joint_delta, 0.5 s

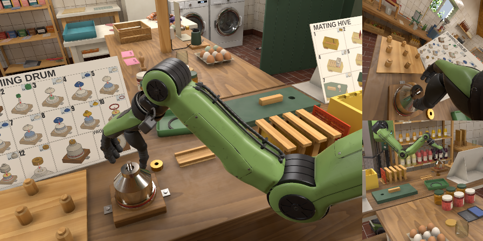R joints 38 -1 94 -93 -4, 645 -149 997, 4 -3 -100, 100 6 4, 57, tips 15 10 124, 21 83 126, 4 83 126, -12 84 122. Torso joints 725. Base. Camera 333 196 1362, 38 -76 -52, -91 -41 -7

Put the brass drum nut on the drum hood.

R543583466469617499t500500500i500500500m500501500r500500500 B500500500
